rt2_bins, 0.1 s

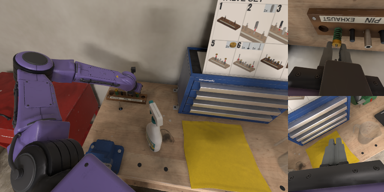R 461 -228 1272, 76 7 -64, 9 -100 -1, 4. L 568 412 952, 54 14 -83, -25 97 0, 20. Base. Head 35 48. Camera 114 45 1546, 55 38 -74, 57 -82 0

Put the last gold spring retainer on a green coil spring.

0 128 128 128 128 128 128 244 128 128 128 128 128 128 215 128 128 128 128 128
